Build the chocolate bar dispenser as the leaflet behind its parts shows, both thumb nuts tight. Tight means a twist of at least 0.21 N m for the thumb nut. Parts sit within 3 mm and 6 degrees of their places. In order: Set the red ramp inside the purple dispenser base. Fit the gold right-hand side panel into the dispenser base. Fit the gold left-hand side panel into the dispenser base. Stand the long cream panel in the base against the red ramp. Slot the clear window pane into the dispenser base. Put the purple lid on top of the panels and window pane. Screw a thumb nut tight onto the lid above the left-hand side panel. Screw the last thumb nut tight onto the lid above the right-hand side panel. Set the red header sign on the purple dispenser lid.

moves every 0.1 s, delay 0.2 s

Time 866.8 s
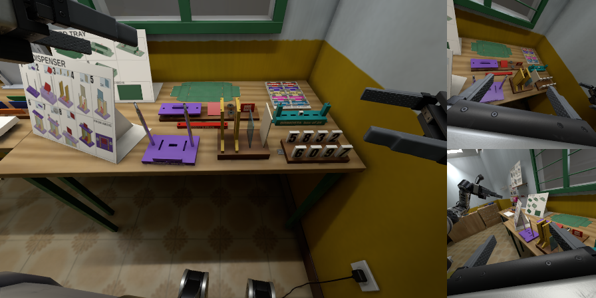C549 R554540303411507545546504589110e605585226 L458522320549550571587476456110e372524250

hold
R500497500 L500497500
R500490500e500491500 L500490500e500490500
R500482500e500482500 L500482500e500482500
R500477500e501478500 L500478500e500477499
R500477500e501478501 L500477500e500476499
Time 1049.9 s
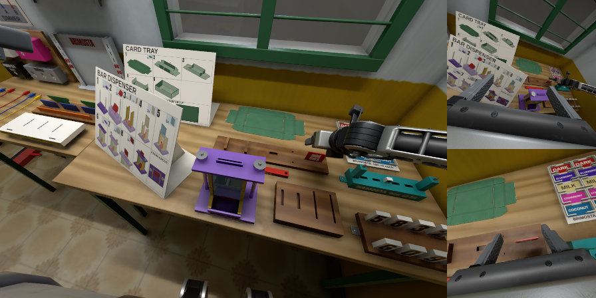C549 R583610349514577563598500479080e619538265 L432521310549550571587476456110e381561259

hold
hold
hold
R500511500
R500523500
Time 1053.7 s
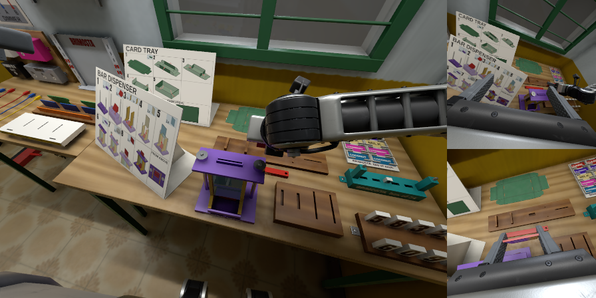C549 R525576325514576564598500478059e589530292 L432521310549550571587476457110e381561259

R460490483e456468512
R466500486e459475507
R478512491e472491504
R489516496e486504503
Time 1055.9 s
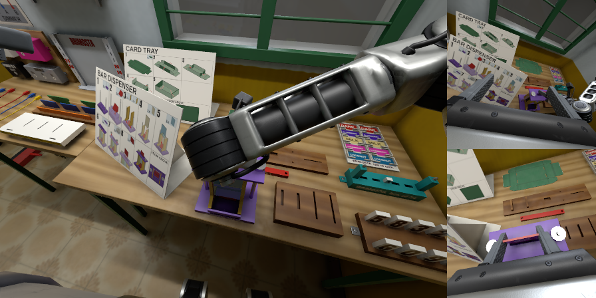C549 R504580316513576563598500480059e565521299 L432521310549550571587476456110e381561259

R500500500500500500511
hold
hold
hold
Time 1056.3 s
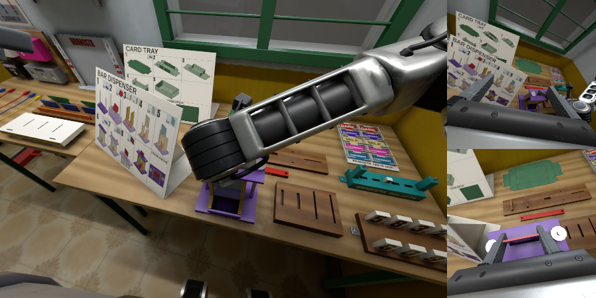C549 R504581316513576563598500480070e565521299 L432521310549550571587476456110e381561259

hold
hold
hold
hold
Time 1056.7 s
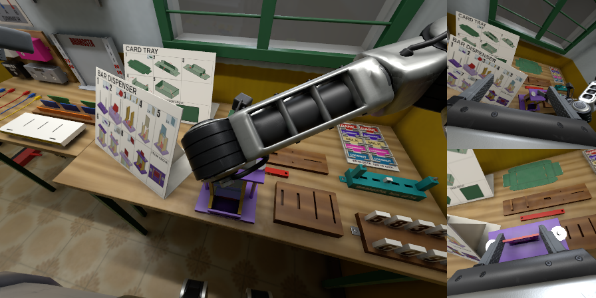C549 R504581316513576563598500480070e565521299 L432521310549550571587476456110e381561259

hold
hold
hold
R500488500
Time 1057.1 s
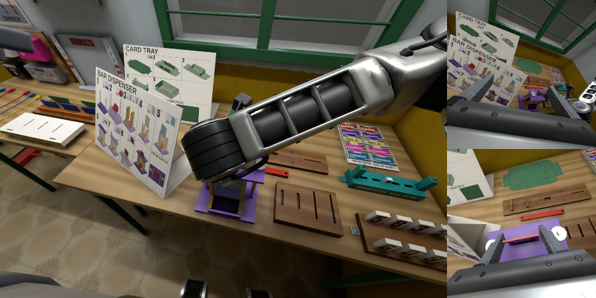C549 R504581316513576563598500480070e565521299 L432521310549550571587476456110e381561259

R501475500
R503467500
R508465499
R522471497
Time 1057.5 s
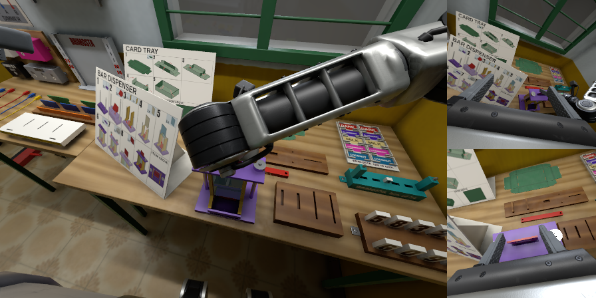C549 R504573316513576563598500480070e566518298 L432521310549550571587476456110e381561259

R536479496
R545486496
R546491496e549495478
R539495496
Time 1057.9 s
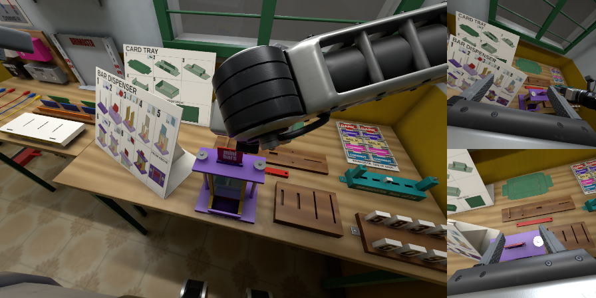C549 R516562315513576563598500480070e577512295 L432521310549550571587476456110e381561259

R529496496
R516498498
hold
hold
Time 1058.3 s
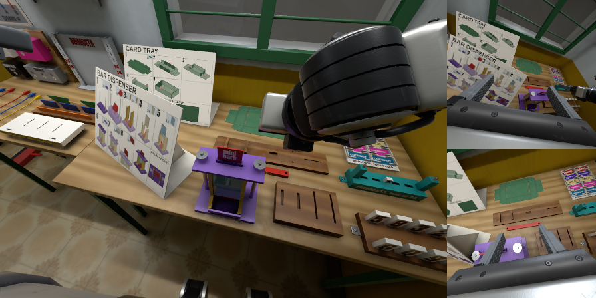C549 R531559314513576563598500480070e595511286 L432521310549550571587476456110e381561259

hold
hold
hold
hold
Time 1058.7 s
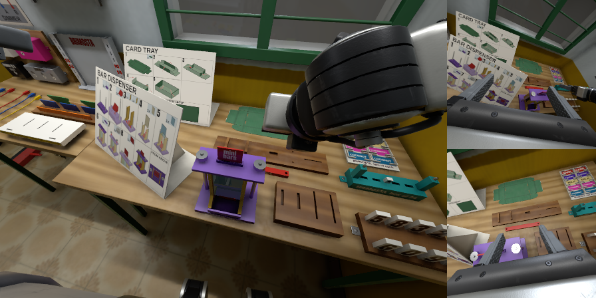C549 R532559314513576563598500480070e596511285 L432521310549550571587476456110e381561259

hold
hold
hold
hold
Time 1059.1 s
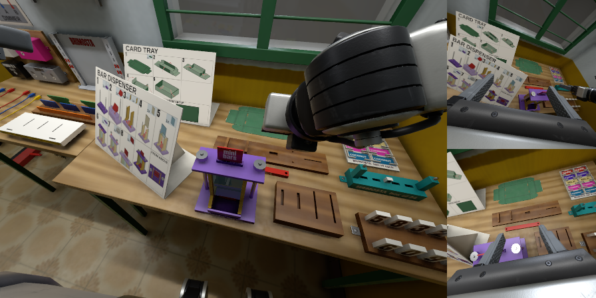C549 R532559314513576563598500480070e596511285 L432521310549550571587476456110e381561259

hold
hold
hold
hold
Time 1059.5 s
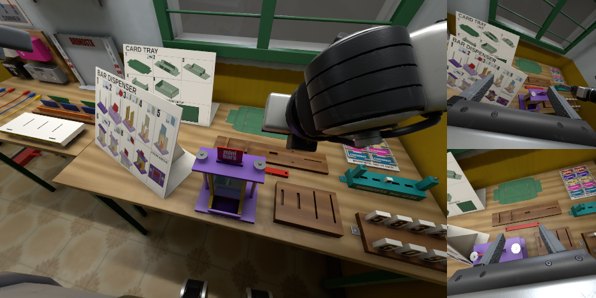C549 R532559314513576563598500480070e596511285 L432521310549550571587476456110e381561259

done
